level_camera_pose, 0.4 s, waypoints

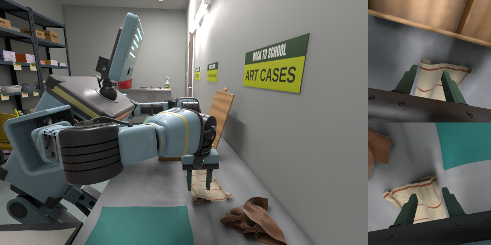R 54 346 558, 1 100 7, -100 1 -8, 50. L 28 347 780, 0 100 -4, 100 0 9, 50. Base. Camera 398, 0 23 97, 100 -2 0
R513587390501600507400501492050 L507587445500600496600500509050 B500500500

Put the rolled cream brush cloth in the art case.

R513595389500600508400501491050 L506595445500600495600500509050
